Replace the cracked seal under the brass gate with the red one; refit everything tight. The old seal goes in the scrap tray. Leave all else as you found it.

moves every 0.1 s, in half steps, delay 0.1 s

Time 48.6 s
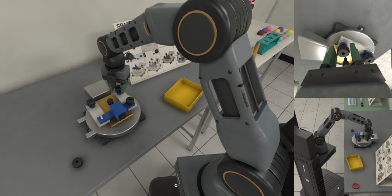C546 R472612371501600500592500460040e527525317

R502502499500620500500
R502500499500620500500
R500500500500618500500
R500500500500618500500
R500500500500618500500
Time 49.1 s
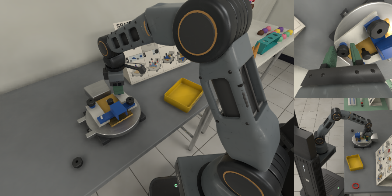C546 R473612371500600500504500400040e527525317

R500500500501620502500
R500500500501620502500
R500500500498620501500
R498502501498620501500
R500502500500620500500
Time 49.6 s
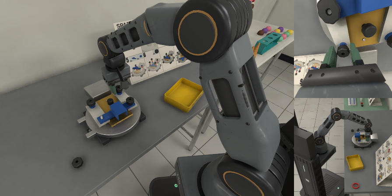C546 R473612371501600500412500452040e527525317

R500500500501620502500
R500500500501620502500
R500500500500618500500
R500500500500618500500
R500500500501616502500
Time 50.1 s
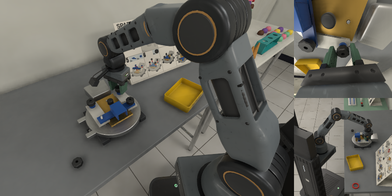C546 R473613371501600500418501558040e527526317

R500500500501598502500
R500500500498574501461
R500500500498540501500
R500500500500512500500
hold
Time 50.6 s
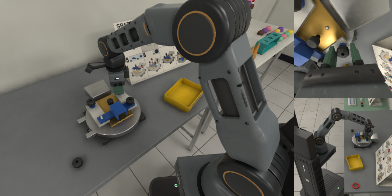C546 R473613371500600500482501598040e527526317

hold
hold
R500500500500492500500
R500498500500450500500
R500498500500406500500
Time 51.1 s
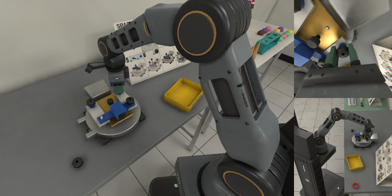C546 R473613371500600500481500598031e527526317

R500496500500384500500
R500496500502380499500
R500494500502380499500
R500494500500380500500
R500494500500380500500
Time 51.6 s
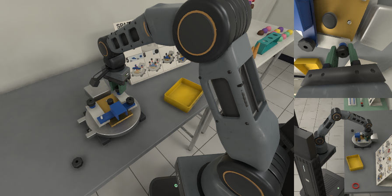C546 R473613371500600500406500535031e527525317

R500494500502380499500
R500494500502380499500
R500494500502380499500
R500494500502378499500
R500494500502380499500
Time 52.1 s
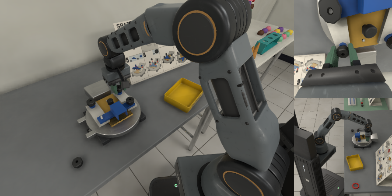C546 R473613371500600499428500431031e527525317

R500494500502380499500
R500494500502380499500
R500494500502378499500
R500494500502380499500
R500494500502380499500
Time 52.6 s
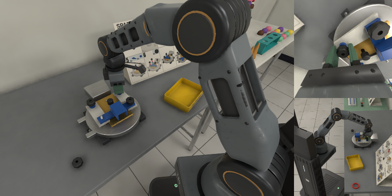C546 R473613371500600499531499405031e527526317

R500494500503382501500
R500494500503380501500
R500494500502380499500
R500496500502380499500
R500502500500388500500
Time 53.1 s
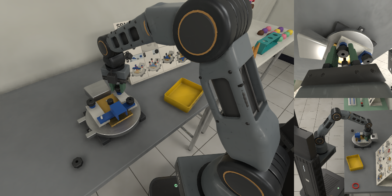C546 R472612371500600500599500486031e527525317

R502502499500428500500
hold
R500500500
hold
R500496500
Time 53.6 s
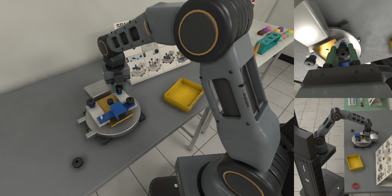C546 R472612371500600500592500539031e528525317

R500474500
R504452499500506500500
R522448495500540500500
R541458491498580501500
R559482488498600501500
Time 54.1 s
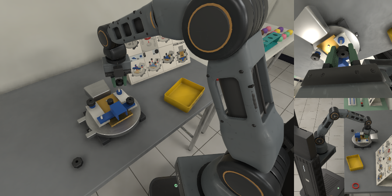C546 R475603371500600500598500519031e530523315

R569508487500604500500
R574526488500608500500
R572532488498610501500
R567536488498608501500
R567542488499608498500
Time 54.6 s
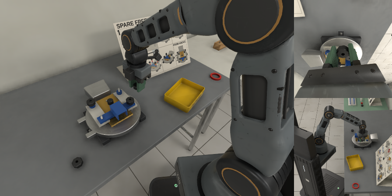C546 R494607367499600500569500428031e540517309

R565546488499608498500
R560548490500608500500
R558552491500608500500
R554554492500606500500
R546560492500606500500
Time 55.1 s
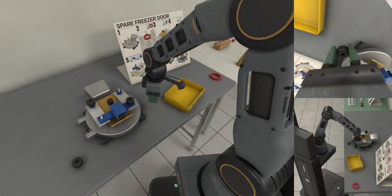C546 R511620364500600500475500403031e545515308

R534562494500598500500
R520554496500570500500
R508540500500536500500
R502520499500514500500
R500506500
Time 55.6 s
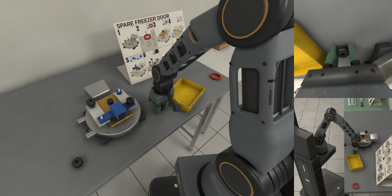C546 R517633363500600500422500437031e544518315

R500504500500500500500
hold
R500504500500500500514
R500502500500500500506
R500498500500498500510
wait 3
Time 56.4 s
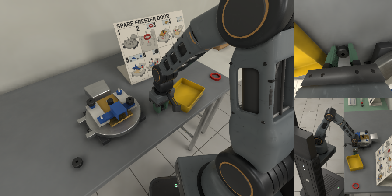C546 R518633363500600500422500438031e544518315

hold
hold
R498494501500502500500
R497476499500510500500
R497454499500524500500
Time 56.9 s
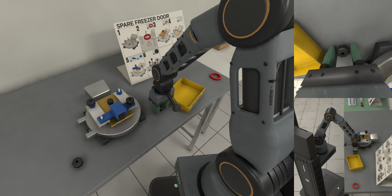C546 R517632363500600500421500439041e544518315

R488446495500556500500
R477446493500588500500
R468450491500602500500
R461454489498606501500
R457458488499608503500
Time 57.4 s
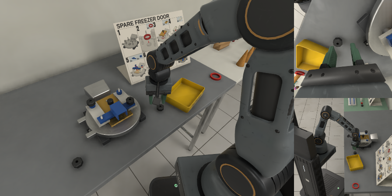C546 R512618362501600500400501503041e547514306

R457460488501606502500
R454462487500606500500
R452464486498606501500
R450468486499606503500
R447472485501606502500
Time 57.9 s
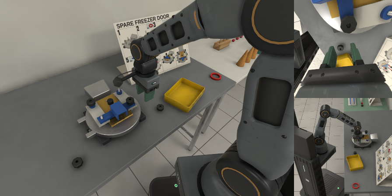C546 R499608358501600500449501586041e546513302

R445484486500606500500
R445498486500606500500
R459520490499594503500
R477536494501574502500
R491542499500544500500
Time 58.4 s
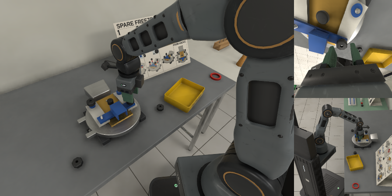C546 R486607355500600500537500593041e541515303

R497536499500514500460
R500520500
hold
hold
hold
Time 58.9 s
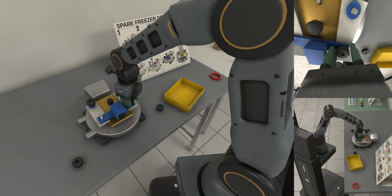C546 R486614354501600500548500588035e537517306

hold
hold
hold
R500500500500452500500
R500498500500402500500
R500498500500382500500
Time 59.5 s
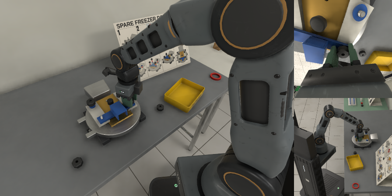C546 R486613354501600500536500593031e538517306

R500496500500380500500
R501496502500380500500
R501494502500380500500
R501494502502380499500
R501494502502380499500
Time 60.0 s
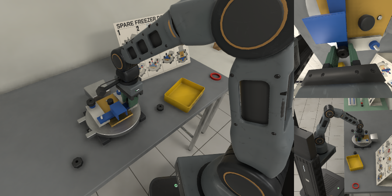C546 R486613354500600500424500565031e538516306

R501494502502380499500
R501494502502378499500
R501494502502380499500
R501494502502380499500
R501494502502380499500
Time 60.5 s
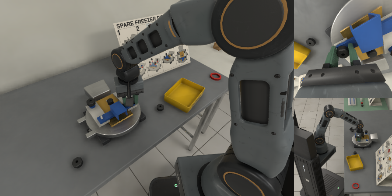C546 R486613354500600499408500460031e538516306

R501494502502380499500
R499494503502378499500
R499494503502378499500
R499494503503378501500
R498494501503380501500
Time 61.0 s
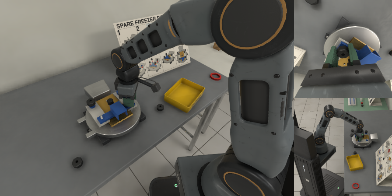C546 R486613354501600499497499400031e538517306

R498494501503380501500
R500494500503380501500
R500494500503380501500
R500494500503386501500
R500494500503430501500
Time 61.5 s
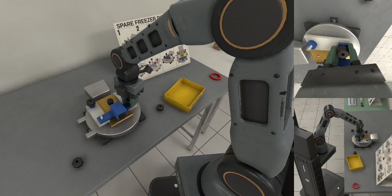C546 R486613354501600499583499444031e538516306

R500494500501476502500
R500494500500496500500
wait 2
R500494500501500502515
R500494500501500502509
hold
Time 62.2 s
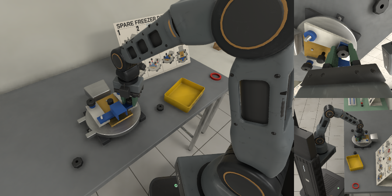C546 R486613354500600500596500473031e538516306

hold
hold
hold
R500502500499508498500
R500502500500550500500
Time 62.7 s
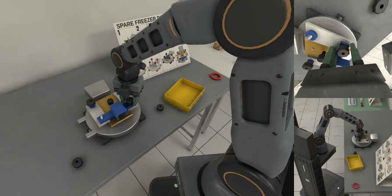C546 R486612355500600500596500473040e538516305

R500502500500594500500
R502500499500614500500
R500500500500620500500
R499500498500622500500
R500500500498620501500
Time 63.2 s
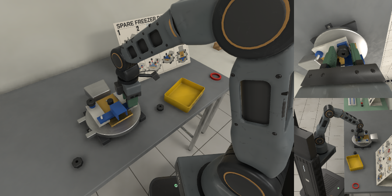C546 R486613355501600500547500412040e538516306

R500500500499618503500
R500502500501620502500
R500500500500618500500
R500500500498620501500
R500500500498618501500
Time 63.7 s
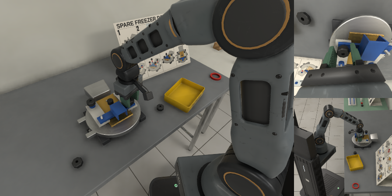C546 R486613355500600500432500426040e538516306

R500502500500618500500
R500500500500620500500
R500500500500620500500
R500500500500618500500
R500500500501618502500
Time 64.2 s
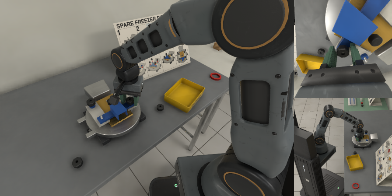C546 R486613355501600500404501528040e538516306

R500500500501620502500
R500500500498620501500
R500502500498620501500
R500502500500616500500
R499500498500596500500
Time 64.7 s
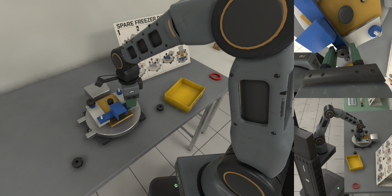C546 R486613355500600500484500599040e538516306

R499500498500570500461
R500500500500540500500
hold
hold
hold
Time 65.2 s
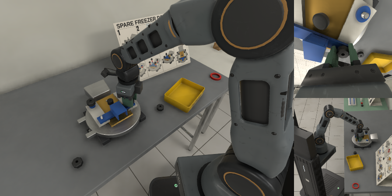C546 R486613354501600500528500596031e538516306

hold
R500500500500492500500
R500498500500450500500
R500498500500406500500
R500496500500384500500
R500496500500380500500
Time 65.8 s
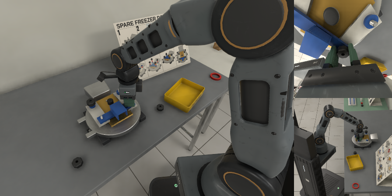C546 R486613354500600500502500600031e538516306

R500494500502380499500
R500494500502380499500
R500494500500380500500
R500494500500382500500
R500494500502380499500
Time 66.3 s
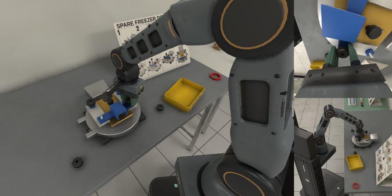C546 R486613354500600499407501536031e538516306

R500494500502380499500
R500494500500380500500
R500494500500380500500
R500494500502378499500
R500494500502380499500
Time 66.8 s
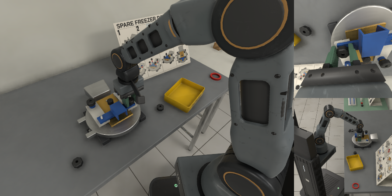C546 R486613354500600499427500431031e538516306

R500494500502380499500
R500494500502380499500
R500494500502382499500
R500494500502380499500
R500494500502380499500
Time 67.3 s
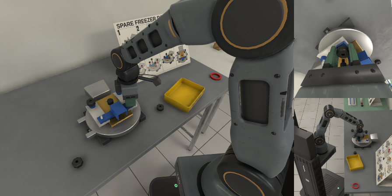C546 R486613354500600499530499405031e538516306

R500494500503380501500
R500494500503380501500
R500494500503386501500
R500494500503430501500
R500494500501474502500
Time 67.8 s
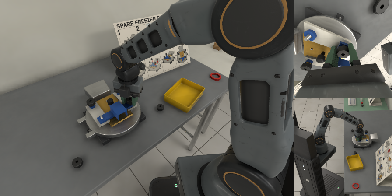C546 R486613354501600499599499484031e538516306

hold
hold
R500494500500500500514
R500494500500500500509
hold
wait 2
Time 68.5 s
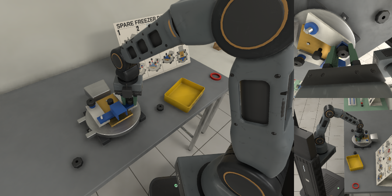C546 R486613354501600500600499495031e538516306

hold
R500502500500510500500
R500500500500550500500
R500500500500594500500
R500502500500614500500
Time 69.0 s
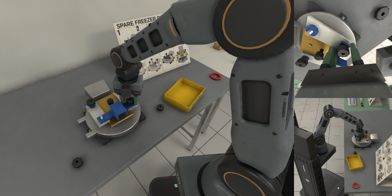C546 R486612354500600500598500479040e538516305

R502502499500618500500
R500500500500620500500
R500500500501620502500
R500500500499620503500
R500500500498618501500
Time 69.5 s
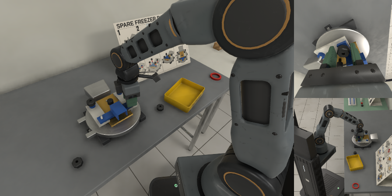C546 R486613354500600500526500403040e538516305

R500500500500620500500
R500502500500620500500
R500500500498620501500
R500500500498620501500
R500500500500620500500
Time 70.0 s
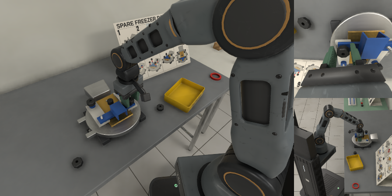C546 R486613355500600500425500434040e538516306

R500500500500618500500
R500500500500618500500
R500502500500620500500
R500502500501620502500
R500500500501620502500
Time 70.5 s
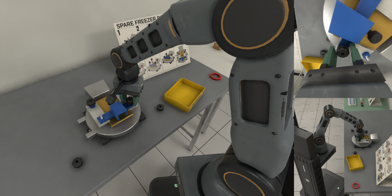C546 R486613355501600500408501538040e538516306

R500500500500620500500
R500500500498616501500
R500500500500596500500
R500500500500570500461
R499500498500540500500
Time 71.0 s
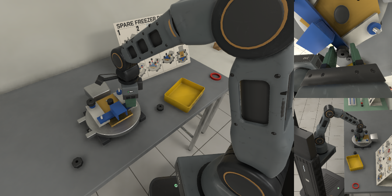C546 R486613355501600500488500599040e538516306

hold
hold
hold
hold
R500500500500492500500
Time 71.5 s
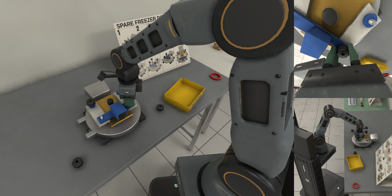C546 R486613354501600500505500600031e538516306

R500498500500450500500
R500498500500404500500
R500496500500384500500
R500496500500382500500
R500494500500380500500
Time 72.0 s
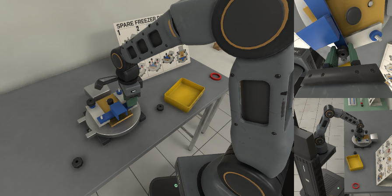C546 R486613354501600500449501586031e538516306

R500494500502380499500
R500494500502380499500
R500494500500380500500
R500494500500380500500
R500494500500382500500
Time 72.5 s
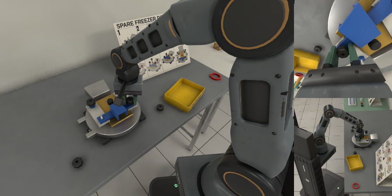C546 R486613354500600500400500491031e538516306

R500494500502382499500
R500494500502378499500
R500494500502378499500
R500494500502380499500
R500494500502380499500
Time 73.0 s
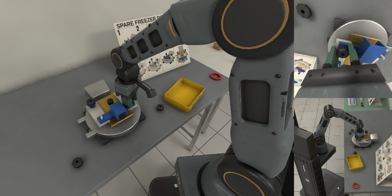C546 R486613354500600499464500407031e538516306

R500494500502380499500
R500494500502380499500
R500494500502380499500
R500494500502380499500
R500494500502378499500
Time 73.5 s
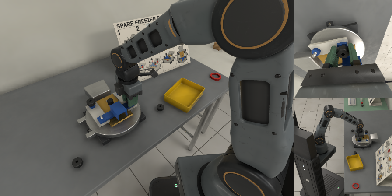C546 R486613354501600499568499427031e538516306

R500494500503380501500
R500494500501390502500
R500494500500430500500
R500494500500474500500
hold
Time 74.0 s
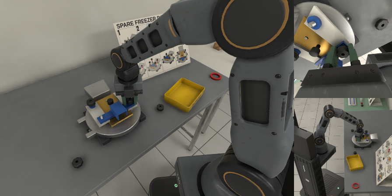C546 R486613354501600499599499515031e538516306

hold
R500494500501500502514
R500494500501500502509
R500494500500500500500
hold
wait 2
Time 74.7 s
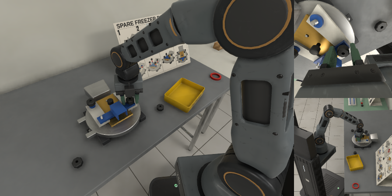C546 R486612354500600500598500517040e538516305

R500502500500508500500
R500500500500550500500
R500500500500594500500
R500500500500616500500
R500502500500618500500
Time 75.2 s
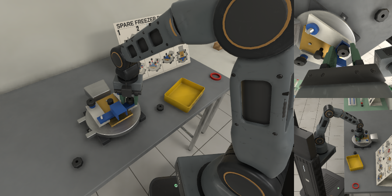C546 R486612354500600500598500481040e538516305

R500502500500620500500
R500500500498620501500
R500500500498620501500
R500500500500620500500
R500500500500618500500
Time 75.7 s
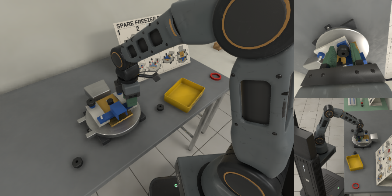C546 R486612355500600499526499404040e538516306

R500500500500620500500
R500500500500620500500
R500502500500618500500
R500502500501620502500
R500500500501620502500
